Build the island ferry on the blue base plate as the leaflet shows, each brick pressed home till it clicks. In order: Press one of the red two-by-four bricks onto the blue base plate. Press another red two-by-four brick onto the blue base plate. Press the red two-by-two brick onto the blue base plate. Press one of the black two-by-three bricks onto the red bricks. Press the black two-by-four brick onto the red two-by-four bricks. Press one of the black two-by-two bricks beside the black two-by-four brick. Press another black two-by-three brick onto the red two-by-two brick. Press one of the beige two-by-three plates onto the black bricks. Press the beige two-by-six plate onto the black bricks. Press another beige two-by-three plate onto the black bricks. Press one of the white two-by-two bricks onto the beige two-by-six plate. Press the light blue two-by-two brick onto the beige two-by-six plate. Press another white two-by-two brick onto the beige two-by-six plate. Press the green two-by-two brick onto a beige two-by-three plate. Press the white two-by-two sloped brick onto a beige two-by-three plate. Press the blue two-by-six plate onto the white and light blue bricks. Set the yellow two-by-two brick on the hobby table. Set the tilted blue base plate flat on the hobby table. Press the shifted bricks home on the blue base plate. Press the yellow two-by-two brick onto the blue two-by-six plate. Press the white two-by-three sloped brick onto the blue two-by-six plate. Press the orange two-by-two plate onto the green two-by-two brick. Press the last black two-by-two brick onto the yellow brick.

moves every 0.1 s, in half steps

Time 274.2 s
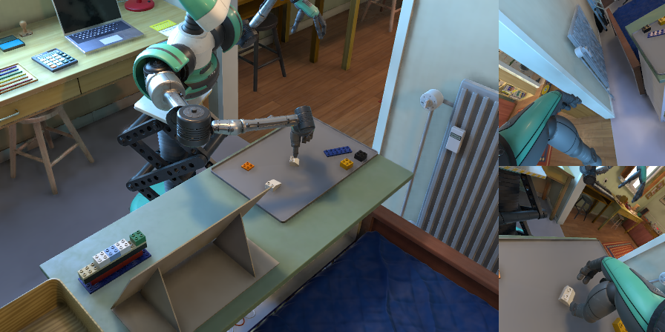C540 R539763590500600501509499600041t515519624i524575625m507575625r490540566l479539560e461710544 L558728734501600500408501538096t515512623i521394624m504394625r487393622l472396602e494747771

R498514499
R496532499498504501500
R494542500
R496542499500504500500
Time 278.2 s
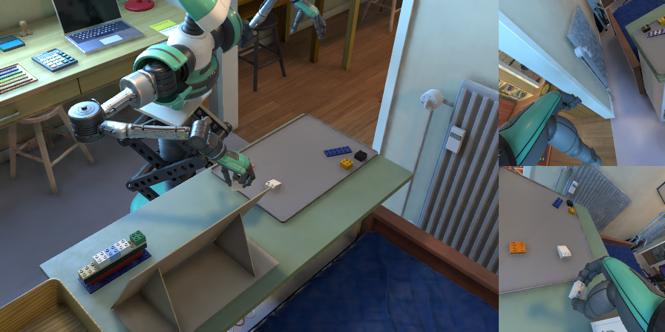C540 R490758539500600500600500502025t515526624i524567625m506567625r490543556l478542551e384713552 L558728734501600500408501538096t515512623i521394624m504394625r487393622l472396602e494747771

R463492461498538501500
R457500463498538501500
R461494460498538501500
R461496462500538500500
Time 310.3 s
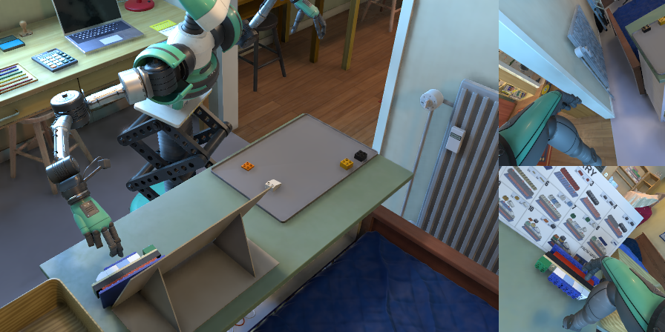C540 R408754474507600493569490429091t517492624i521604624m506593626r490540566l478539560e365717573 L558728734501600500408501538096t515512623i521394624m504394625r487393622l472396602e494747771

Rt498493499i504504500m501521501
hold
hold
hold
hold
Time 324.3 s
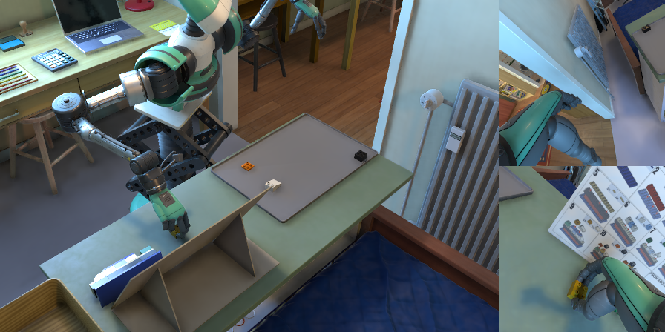C540 R448775508500600500569500428025t515526624i523566625m506567625r490542556l478542551e364721576 L558728734501600500408501538096t515512623i521394624m504394625r487393622l472396602e495748771

hold
hold
Rt503528490i499485495m500487495r500501500
R498498501t501512497i499494498m500495498
Rt500499500i500501500m500501500r500499500
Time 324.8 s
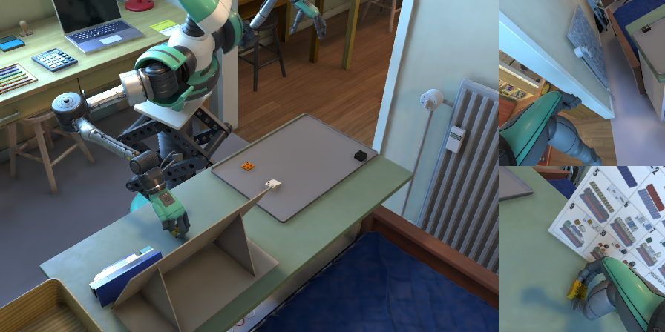C540 R448775508500600500569500428027t515525624i524567625m506567625r490543556l478542551e364721576 L558728734501600500408501538096t515512623i521394624m504394625r487393622l472396602e495748771

Rt500499500r500499500
Rt500499500i500502500m500501500
Rt500499500i500502500m500502500
Rt500496500i500504500m500504500
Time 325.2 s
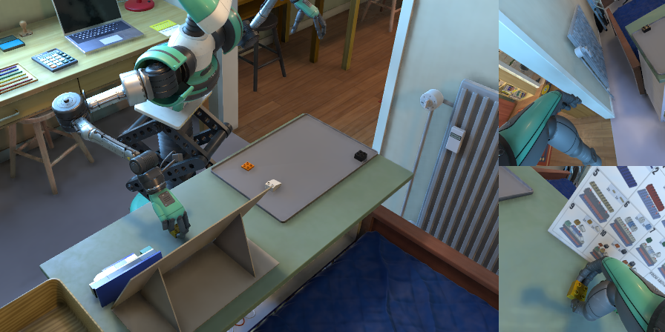C540 R448775508500600500569500428031t515523624i523570625m506570625r490542556l478542551e364721576 L558728734501600500408501538096t515512623i521394624m504394625r487393622l472396602e495748771

Rt500489500i500509500m500511500r500498503l500499501
Rt500486500i500514500m500515500r500499506l501498505
Rt500484500i500517500m500518500l501499504
Rt500484500i500518500m500518500r500500503l501499506
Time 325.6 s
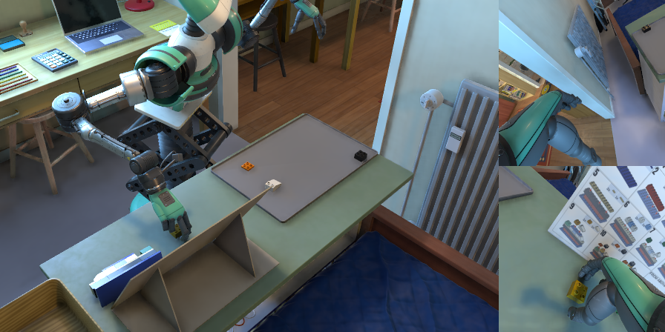C540 R448775508500600500569500428064t515508624i523586626m506587625r490541562l479540555e364721576 L558728734501600500408501538096t515512623i521394624m504394625r487393622l472396602e495748771

Rt500483500i500518500m500518500r500500502
Ri500511500m500511500r500500502l500499504
Rm500505500r500500502l500500502
Rr500500502
Rr500500502
hold
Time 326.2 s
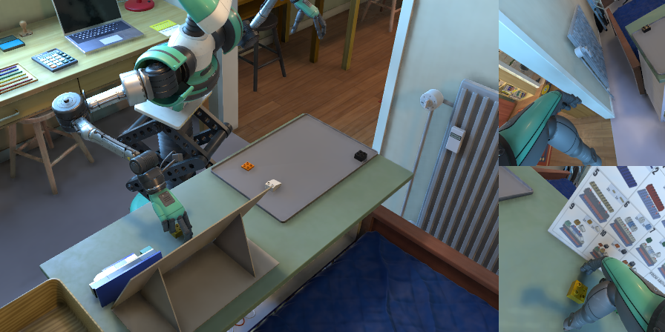C540 R448775508500600500569500428092t515493624i524600626m506601625r490540565l478539559e364721576 L558728734501600500408501538096t515512623i521394624m504394625r487393622l472396602e495748771

R500498500
R500496500
R500486500
R500472500
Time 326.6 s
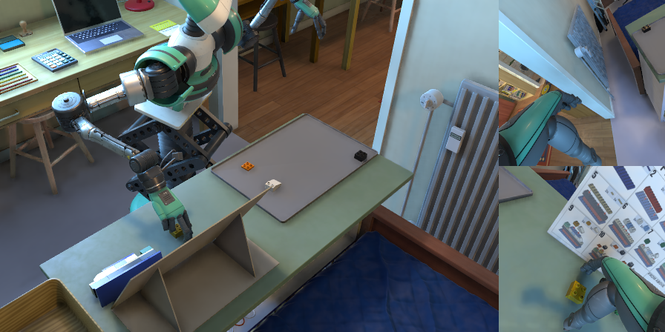C540 R448773508500600500569500428092t515493624i524600626m506601625r490540566l478539559e364721576 L558728734501600500408501538096t515512623i521394624m504394625r487393622l472396602e495748771

R499452498
R497436497498500499500e499498502
R486440481491502492500e494508514
R473454460485504486500e491518524
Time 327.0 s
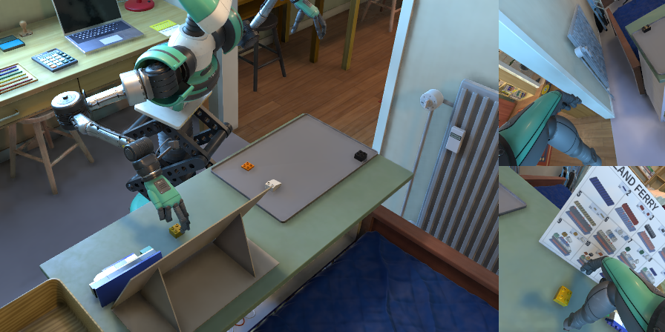C540 R446761505504600496568494427092t515493624i524600626m506601625r490540566l478539559e363721578 L558728734501600500408501538096t515512623i521394624m504394625r487393622l472396602e495748771

R462476443482506482500e491522526
R458496438480506481500e495528525
R459504441480506483500e496528522
R463504447483506486500e497524518
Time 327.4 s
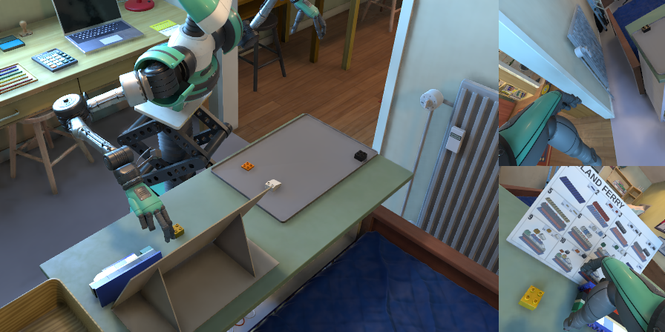C540 R438760491516597482563476426092t515493624i524600626m506601625r490540566l478539559e362726583 L558728734501600500408501538096t515512623i521394624m504394625r487393622l472396602e495748771

R469504453486504490500e502518506
R473504460492504494500e505514496
R480502469497502497500
R485502477
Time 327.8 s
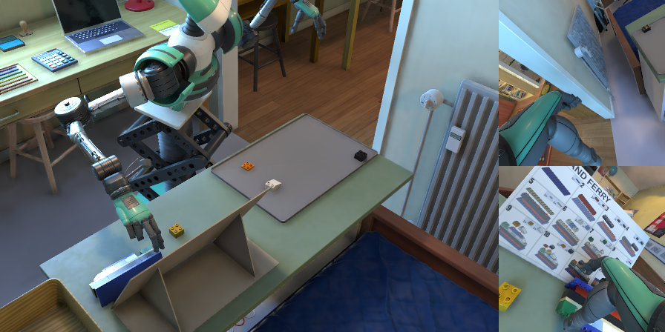C540 R433760483520595477561470427092t515493624i524600626m506601625r490540566l478539559e363729582 L558728734501600500408501538096t515512623i521394624m504394625r487393622l472396602e495748771

R493500490
R499498496
hold
hold
R503516497
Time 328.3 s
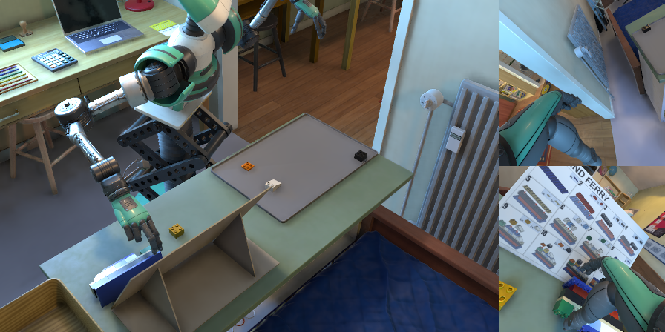C540 R432760482520595477561469427092t515493624i524600626m506601625r490540566l478539559e363729582 L558728734501600500408501538096t515512623i521394624m504394625r487393622l472396602e495748771

R506532494
R508538491
R506538492498498501500
R505532494
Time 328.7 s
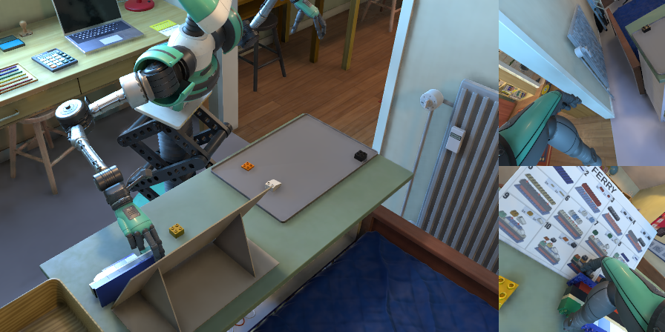C540 R434768481520595476561469427092t515493624i524600626m506601625r490540566l478539559e364730580 L558728734501600500408501538096t515512623i521394624m504394625r487393622l472396602e495748771

R503522497
R501514498e504510499
R501510498
hold
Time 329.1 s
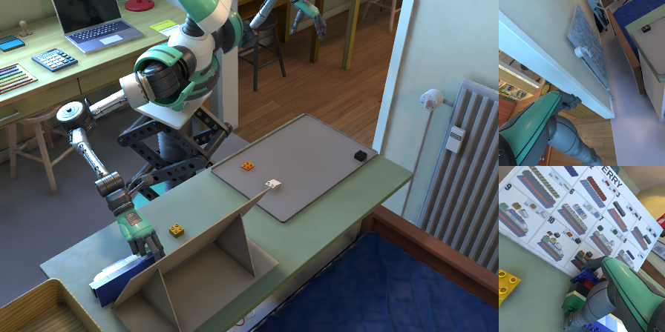C540 R434772480519595476561469427092t515493624i524600626m506601625r490540566l478539559e365732580 L558728734501600500408501538096t515512623i521394624m504394625r487393622l472396602e495748771

hold
hold
Rt500505500i500496500m500495500
hold
Ri500496500m500495500
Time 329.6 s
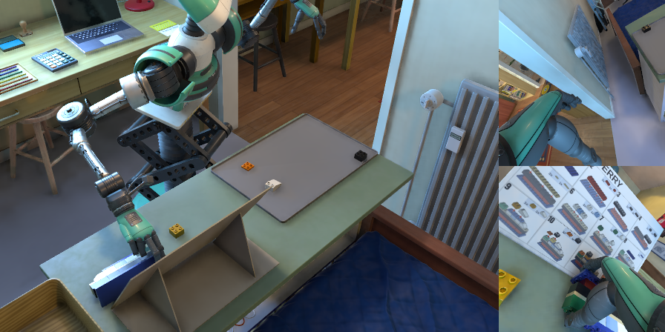C540 R434772480519595476562469427084t515498625i523596626m506596625r490540566l478539559e365732580 L558728734501600500408501538096t515512623i521394624m504394625r487393622l472396602e495748771

Rt500504500i500496500m500495500
Rt500504500i500496500m500495500
Rt500504500i500496500m500495500
Rt500504500i500496500m500495500
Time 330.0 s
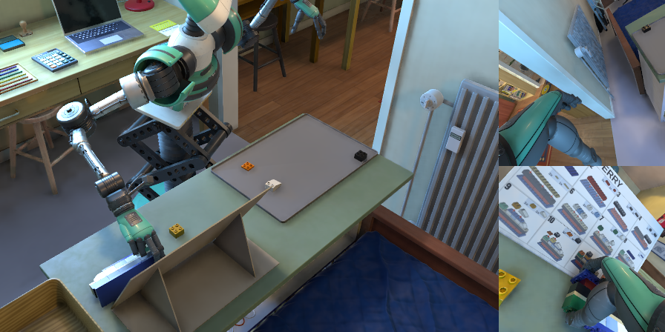C540 R434772480519595476562469427074t515502625i523592626m506591625r490540566l478539559e365732580 L558728734501600500408501538096t515512623i521394624m504394625r487393622l472396602e495748771

Rt500504500i500496500m500495500
Rt500501500i500496500m500495500
Rt500499500i500501500m501500500
Rt501510500i500497500m500496499r500500499
Rt502527498i499490500m500489498r500500497l501500498
Rt503542494i499481499m499481497
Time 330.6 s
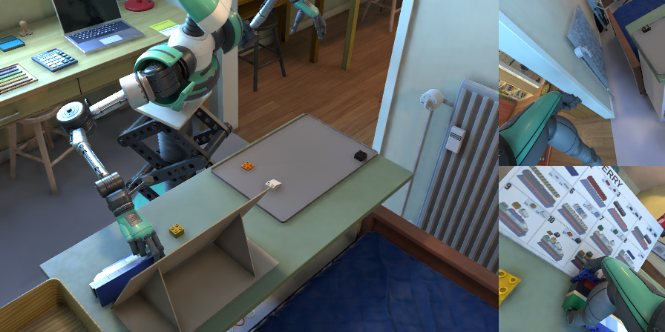C540 R434772480519595476562469427067t515506624i523588626m506588625r490540565l479539559e365732580 L558728734501600500408501538096t515512623i521394624m504394625r487393622l472396602e495748771

Rt502542492i499478498m499478496r500500497l501500497
Rt502542490i499475497m499475494r500500497
Rl501500498
Rt503542490r500500497l500500498
Rm500476495l500500498
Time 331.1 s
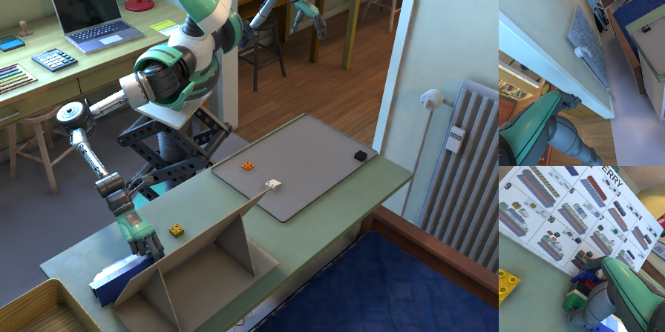C540 R434772480520595476561469427065t515508624i524587625m506587625r490540560l479540555e365732580 L558728734501600500408501538096t515512623i521394624m504394625r487393622l472396602e495748771

Rr500501497l500500498
Rr500501497l500501498
Rl500501498
Rr500501498
Rr500501499l500501499
Rr500501499l500501499
Rr499502499l500501499
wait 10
Rt502543490
hold
hold
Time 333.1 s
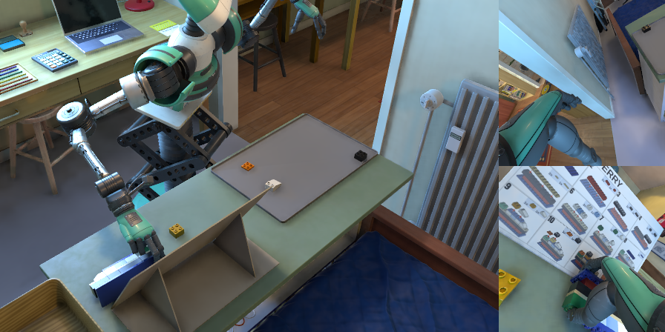C540 R434772480520595476561469427065t515508624i524587625m506587625r489543556l478542551e365732580 L558728734501600500408501538096t515512623i521394624m504394625r487393622l472396602e495748771

hold
hold
hold
hold
hold
hold
hold
hold
hold
hold
hold
hold
Rt503543490
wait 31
R497496505505500503500
R492494509508498506500
R488492510511498509500t504542490
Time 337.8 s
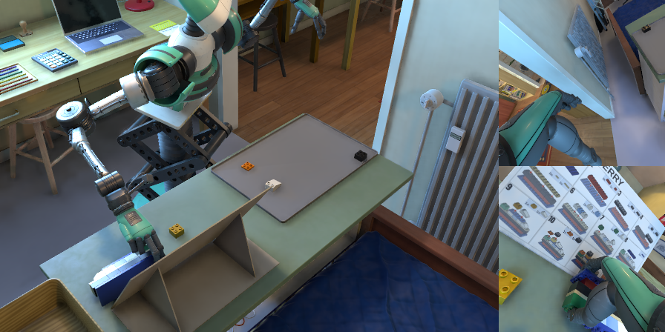C540 R433771481518596479562472427065t515508624i524587625m507588625r489543556l478542551e365731579 L558728734501600500408501538096t515512623i521394624m504394625r487393622l472396602e495748771

R483492514514498512500
R482490516517498516500
R480488517520498519500
R482488516523498520500
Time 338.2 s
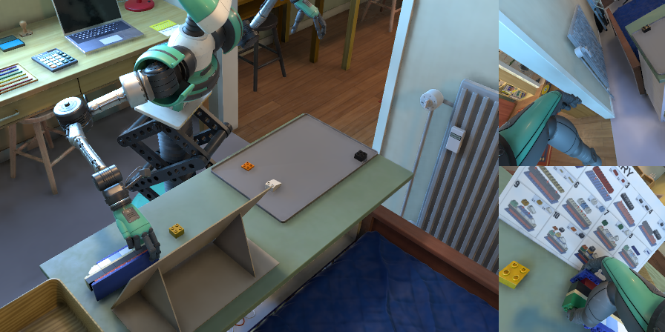C540 R429770484507599491566489426065t515508624i524587625m507587625r489543556l478542551e364725577 L558728734501600500408501538096t515512623i521394624m504394625r487393622l472396602e495748771

R482488516523498520500
R484488515521498521500
R483490514521498521500e513478473
R485492511523498520500e516480470
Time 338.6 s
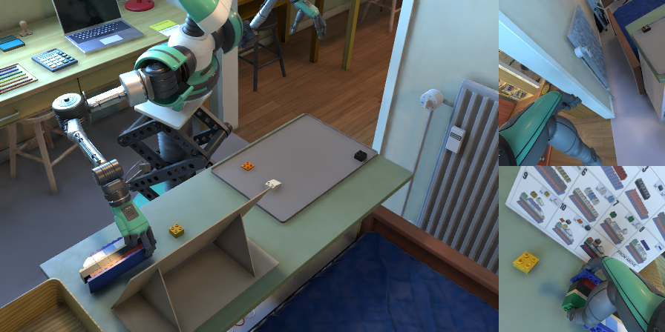C540 R425768488492599508567511427065t516508624i524587625m507587625r489543556l478542551e366719572 L558728734501600500408501538096t515512623i521394624m504394625r487393622l472396602e495748771

R486494510523498520500e518478469
R490494509521498521500e520478469
R492496509521498521500e520482471
R494494506518498518500e522486470
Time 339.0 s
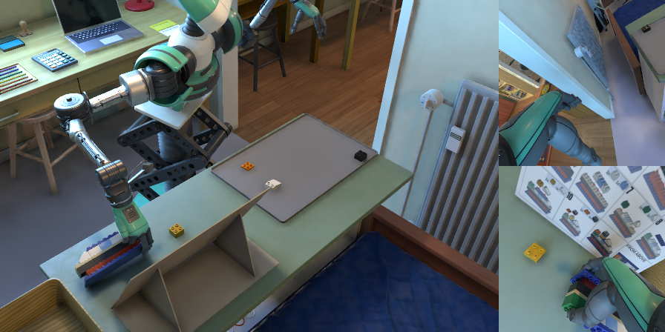C540 R422767491478595524565533431065t516508624i524587625m507587625r489543556l478542551e370715565 L558728734501600500408501538096t515512623i521394624m504394625r487393622l472396602e495748771

R495498506513500515500
R497498503507500508500
hold
hold
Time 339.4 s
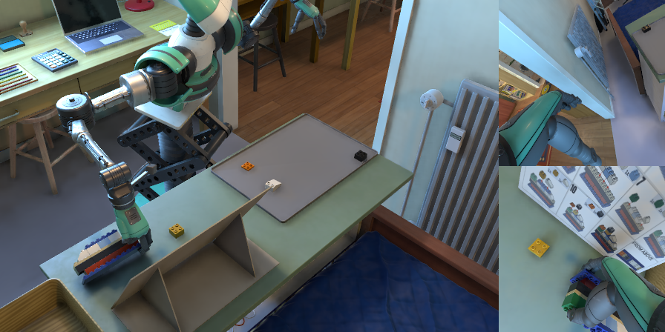C540 R421766492471591530563541434065t516508624i524587625m507587625r489543556l478542551e373713562 L558728734501600500408501538096t515512623i521394624m504394625r487393622l472396602e495748771

hold
hold
hold
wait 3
R500498500506500505500
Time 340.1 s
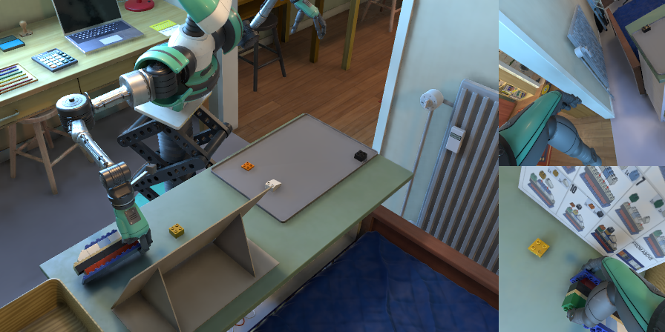C540 R421766492471591530563541434065t516508624i524587625m507587625r489543556l478542551e373713562 L558728734501600500408501538096t515512623i521394624m504394625r487393622l472396602e495748771

R499498502509500510500
R499500502512498513500
R496500501515498514500
R498500501518500518500
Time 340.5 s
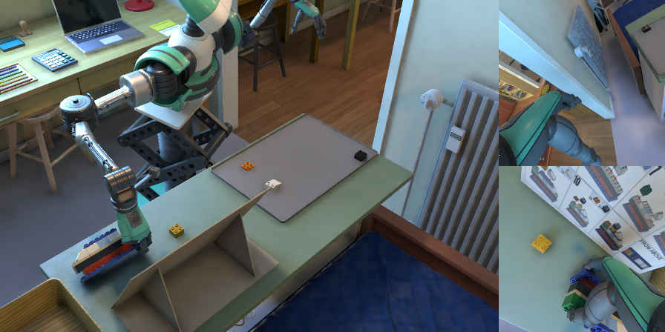C540 R420766493463584539559554440065t516508624i524587625m507587625r489543556l478542551e377712558 L558728734501600500408501538096t515512623i521394624m504394625r487393622l472396602e495748771

R500500500518500519500
R504502499519500521500
R507502496519500521500
R508502493518500519500
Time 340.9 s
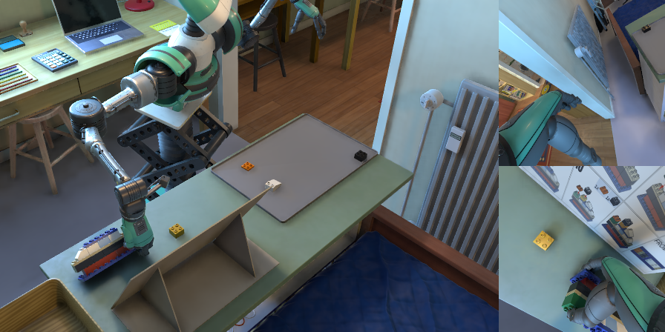C540 R421766493451571550549570449065t515508624i524587625m507588625r489543556l478542551e385710551 L558728734501600500408501538096t515512623i521394624m504394625r487393622l472396602e495748771

R510504491518498518500
R507504489515498516500
R508504491513500515500
R506502494510500512500
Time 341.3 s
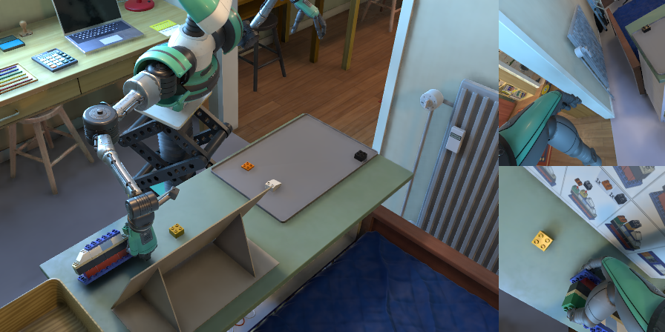C540 R422767491443559558541581458064t516508624i524587625m507588625r489543556l478542551e396711544 L558728734501600500408501538096t515512623i521394624m504394625r487393622l472396602e495748771

R505500496507500508500
R502500499
hold
hold
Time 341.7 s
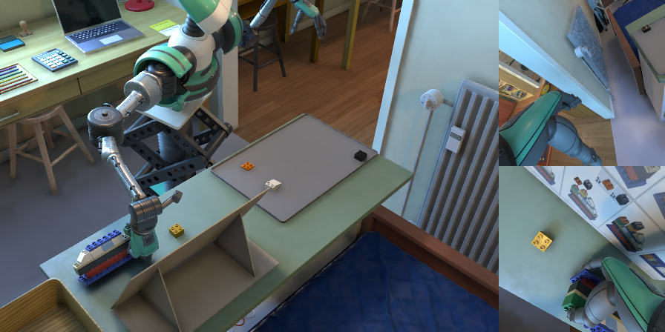C540 R422767491442556559539583460064t515508624i524587625m507588625r489543556l478542551e399711542 L558728734501600500408501538096t515512623i521394624m504394625r487393622l472396602e495748771

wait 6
Rt502526497i499485499m499485498
Rt500505500i500498500m500497500
Rt500499500i500501500m500501500
Rt500499500i500501500m500501500
Rt500499500i500502500m500502500
Rt500498500i500502500m500502500
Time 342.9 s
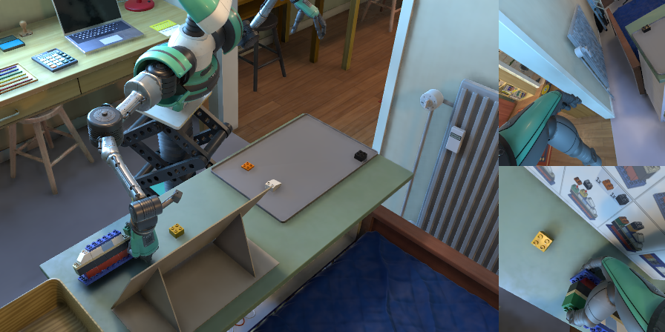C540 R422767491442556559539583460070t515505624i524590625m507590625r489543556l478542551e399711543 L558728734501600500408501538096t515512623i521394624m504394625r487393622l472396602e495748771

Rt500491500i500507500m500507500r500498502l500499502
Rt500488500i499513500m500513500r500499504l500499503
Rt500488500m500514500r500498507l501498506
Rt500494500m499507500l501499504
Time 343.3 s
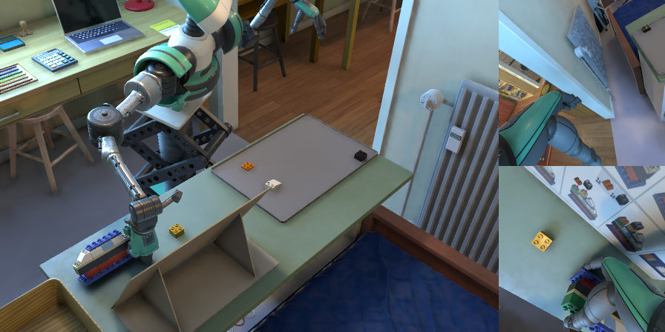C540 R422767491442556559539583460092t515493624i524599626m507601626r490542560l478540554e399711543 L558728734501600500408501538096t515512623i521394624m504394625r487393622l472396602e495748771

Ri500508497m499502499r500500504l500500503
Rt500501500i500508497r500500502l500500502
Ri500509496r500500502
Ri501510496
